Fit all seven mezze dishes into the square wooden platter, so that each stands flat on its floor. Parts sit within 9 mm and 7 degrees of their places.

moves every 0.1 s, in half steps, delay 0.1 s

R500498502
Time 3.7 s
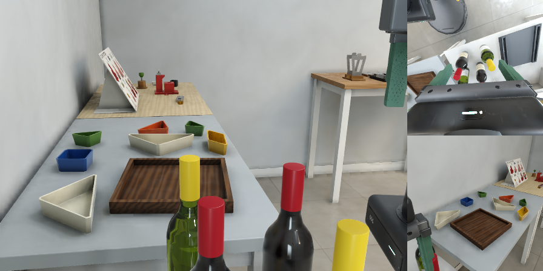C518 R554527346500600500490500400110e616455414

B501498501
B503492502
B506484504
B509476506
B511469508
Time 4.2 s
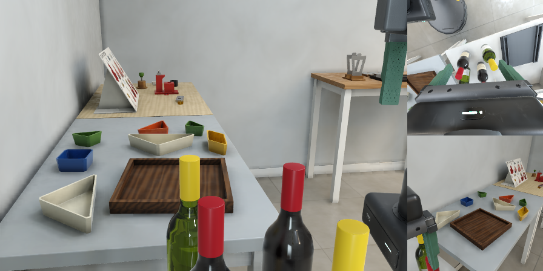C518 R554527350500600500491500400110e615455418

B514463510
R500500502 B517456511
B519450513
B521445514
B523441515
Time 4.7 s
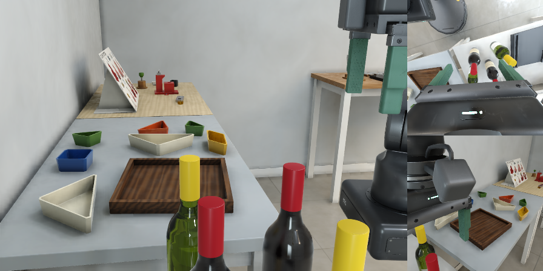C518 R551527370500600500495500400110e609455439

B524438516
B525436517
B525434518
B526433518
B526433517
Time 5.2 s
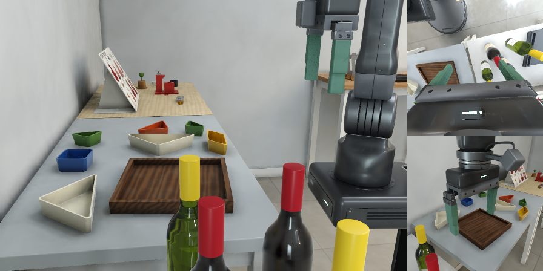C518 R544527400500600500502500400110e599455471

B526435517
B524437516
B523440516
B522444515
B520448514
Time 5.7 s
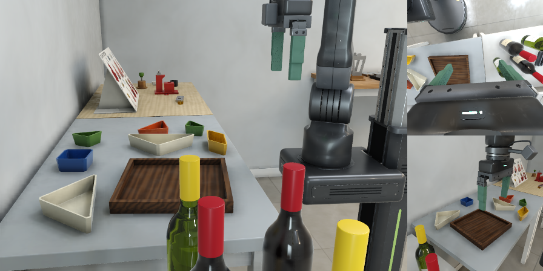C518 R536527429500600500508500400110e586455503

B517453512
B515460510
B513467508
B510474507
B507481505
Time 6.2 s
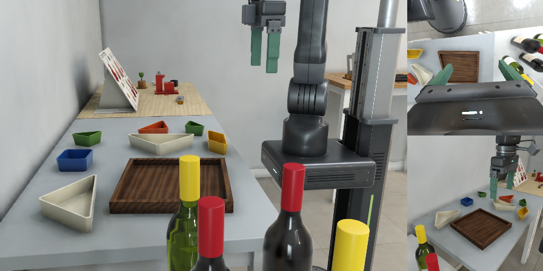C518 R529527447500600500512500401110e575455525

B504488503
hold
hold
hold
hold
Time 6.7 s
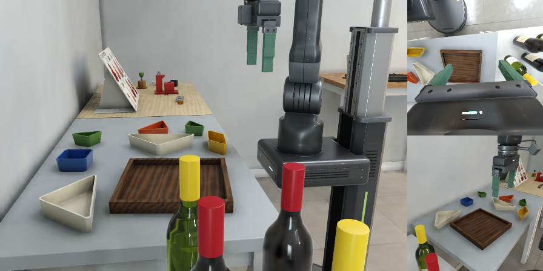C518 R528527451500600500513500401110e573455531

hold
R496498508500500500460
R493498516500500500460
R482500537500498500460
R469500558
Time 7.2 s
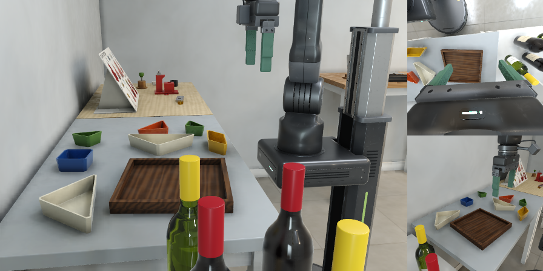C518 R527527453500600500513500401110e573455531

R458500574502498500460
R454500583502498500460
R453510587504498502460
R453520591504496502475
R451534589
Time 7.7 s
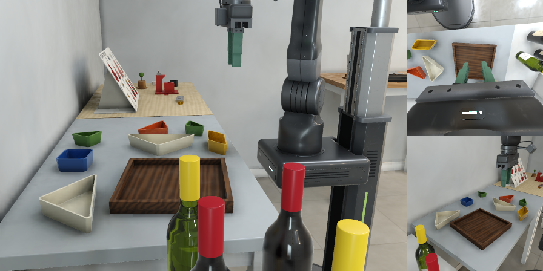C518 R516529473500600502515502401024e574453541

R451544589502498500500
R451550587504498502500
R453552587504496502500
R453552587
R451552589502498502500
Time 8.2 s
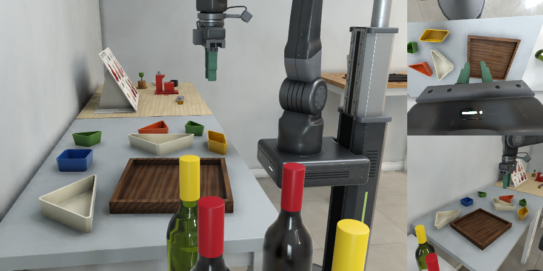C518 R503541497500600504518504402024e575453545

R451554589504498502500
R453554587504496502500
R453554587
R451552587502498502500
R451552587504498502500
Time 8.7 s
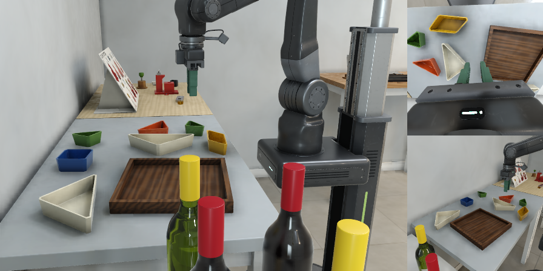C518 R490556520499600505520506402024e569453544

R451554587504496502500
R451554587
R451552587504498502500
R451552587504496502500
R450554585
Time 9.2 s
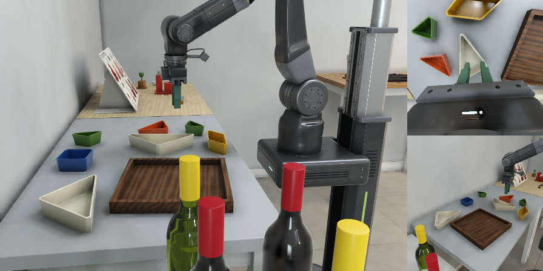C518 R477570543498600508523508403024e554456543

R450554585502498502500
R450552585504498502500
R452550583504496502500
R454548579
R463540564502498502500
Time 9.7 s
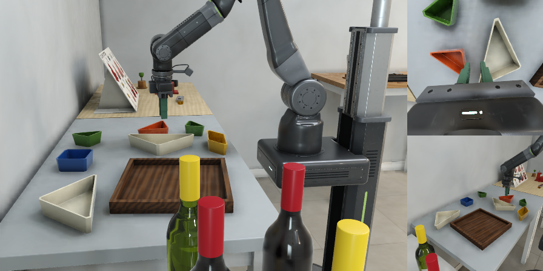C518 R465584566498600510526510404024e535463547

R473530548
R485516527
R495506512
R498500504
R500500502502500500500
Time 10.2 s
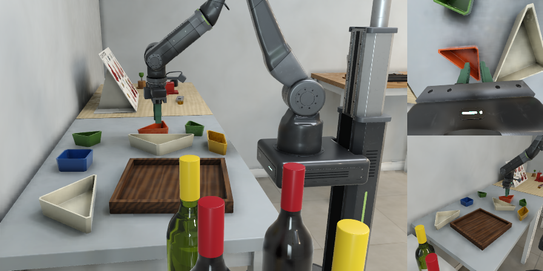C518 R459590575497599510526511404024e525467552

hold
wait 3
R502498498
R504496498
hold
hold
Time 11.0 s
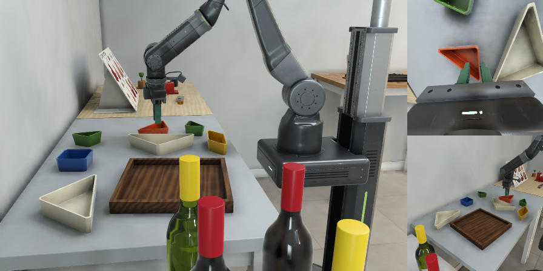C518 R459590575497599511526511404024e525468551

hold
R502514496
R502528492
R502538492
R502538494
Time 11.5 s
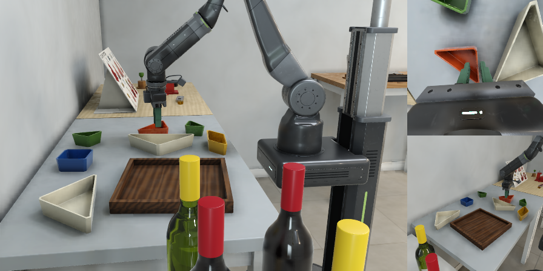C518 R459594574497599511526511404024e523469551

R504530496
R504516498
R502506500
hold
hold
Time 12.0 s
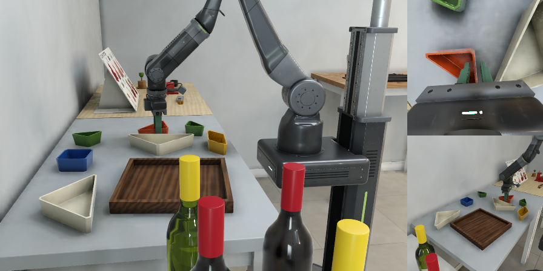C518 R459599574497599511526511404024e519471551

hold
R502498500500500502476
hold
hold
hold
hold
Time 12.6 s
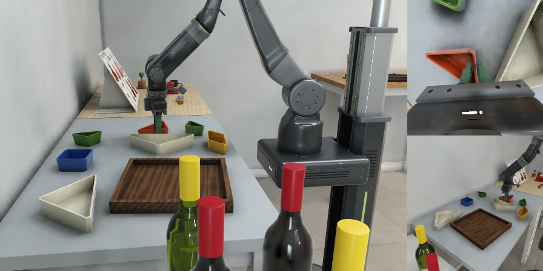C518 R459599574497599511526512404005e519471551

hold
R502490500
R504476498
R509452489500496500500
R517426477500488500500
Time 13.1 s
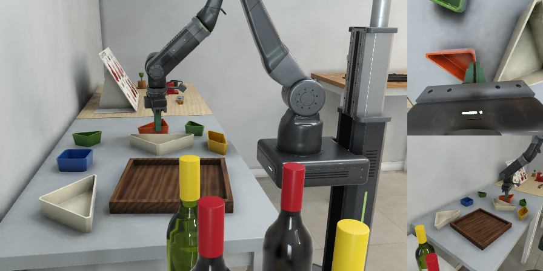C518 R460596574497599511526511404003e521470551

R530418458500480500500
R543432438500470500500
R552458423500464500500
R554480417500462500500
R556494417500460500500
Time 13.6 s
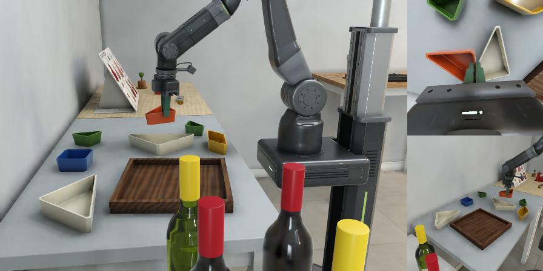C518 R469581559494599510549511414003e539461546

R558498417500460500500
R558500417500460500500
R556500415500460500500
R556500415500460500500
R556498415500460500500
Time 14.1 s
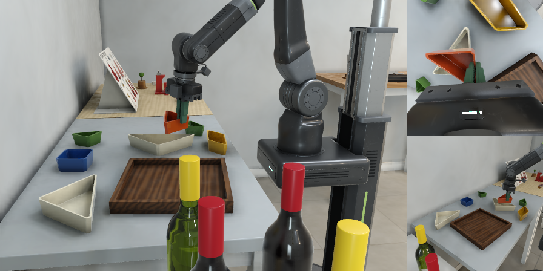C518 R484580536491599507577512438003e552457540

R558498417500460500500
R558498417498460500500
R556500415498462500500
R556502415500460500500
R554504417500460500500
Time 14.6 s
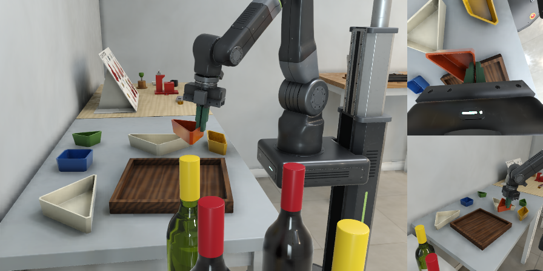C518 R499580513488599504594512469003e562455537

R554506421498462498500
R546508429498468498500
R537508444500474500500
R524506463500482500500
R513504479498490500500
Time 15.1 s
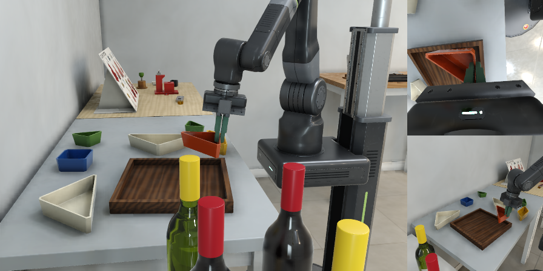C518 R511582495488599501599512499003e566455532

R504502492
hold
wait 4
R498498502
hold
hold
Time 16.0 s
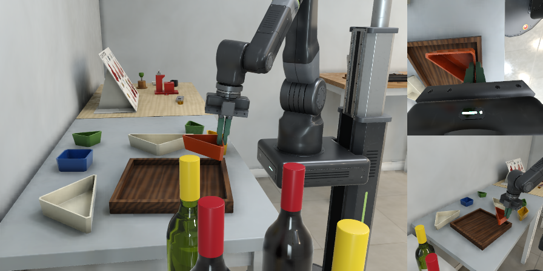C518 R511583493488599499599512502003e566455531

hold
R498512504
R496528506
R496542504
R498546502
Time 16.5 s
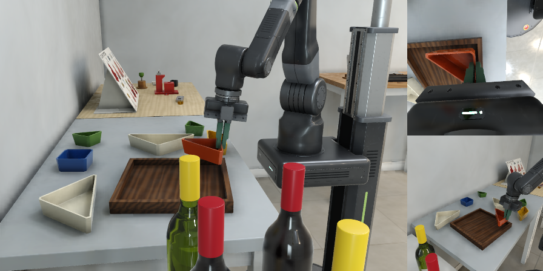C518 R511587494489599499599511501003e564456529

R498540502
R500530502
R500520502
R500512502
hold
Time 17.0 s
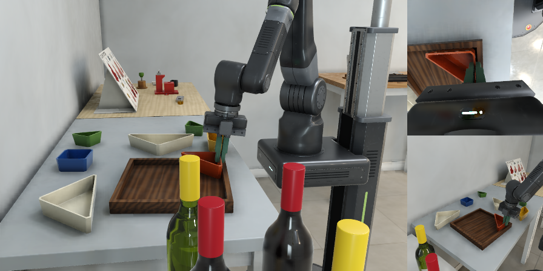C518 R510596494489599499599511502003e557459521

hold
hold
hold
R500502502498500500521
hold
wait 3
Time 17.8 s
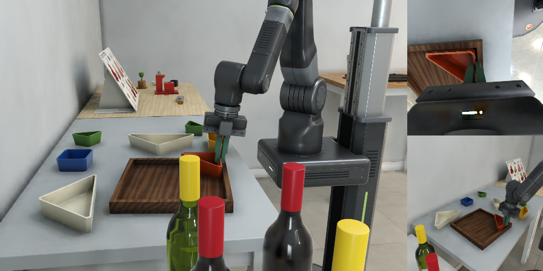C518 R510596494488599499599512501004e557459520

hold
R502492502
R502480502
R500464508
R497448520500500498500
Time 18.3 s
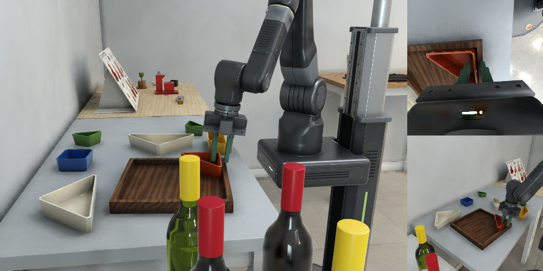C518 R511595494488599499599512501024e558459522

R494448544502500496500
R492464571502500492500
R489482595501500488500
R486494607501500486500
R486502611501500488500
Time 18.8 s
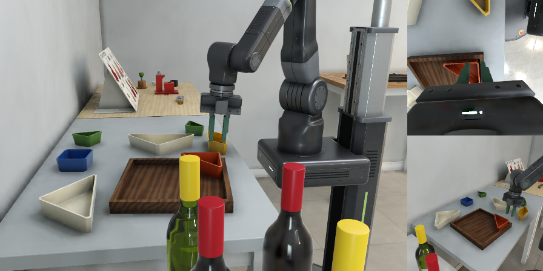C518 R509585508494600499600506502024e564455536

R486506613501500488500
R488510611501498486500
R488514607501498488500
R487516593501500490500
R490516575504500492500
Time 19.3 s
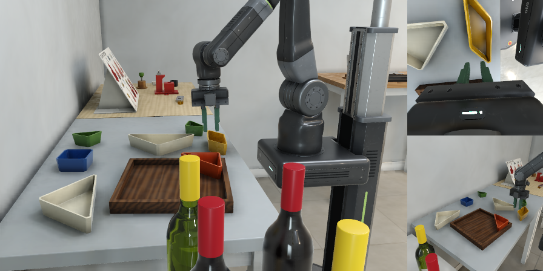C518 R506586534505600499600495502024e559455542

R495514550504500494500
R498508528
R499502512
R500500504
hold
